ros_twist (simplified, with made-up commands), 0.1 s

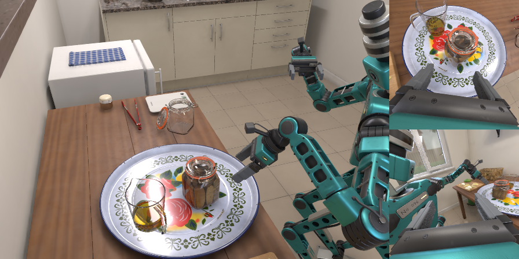R 321 -61 303, -35 93 -7, 94 35 -5, 94. L 398 420 177, 62 17 -76, 27 -96 0, 94. Camera 153 1156 821, 40 -73 -55, -88 -47 -1

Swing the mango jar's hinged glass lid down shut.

right_twist: {linear: {x: 0.000, y: 0.000, z: 0.000}, angular: {x: 0.00, y: 0.00, z: 0.00}}
right_gripper: {position: 0.094}
left_twist: {linear: {x: -0.042, y: -0.010, z: 0.047}, angular: {x: 0.00, y: 0.00, z: 0.00}}
left_gripper: {position: 0.094}
